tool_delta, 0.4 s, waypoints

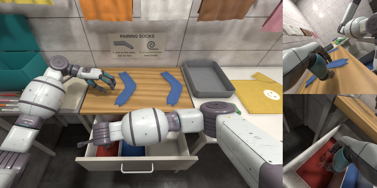R -192 722 283, 4 98 -19, -25 20 95, 23, tips 22 36 153, 30 79 154, 6 79 155. L -187 506 499, 50 86 0, -86 50 0, 36, tips 21 -30 154, 30 -86 155, 6 -86 155. Base. Head 0 48. Camera 1407, 0 74 67, 100 0 0

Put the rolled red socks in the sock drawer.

R500501504500500500498t500501500i500500500m500499500 L500500500500500500501t500500500i500500500m500500500 B500500500 E500499
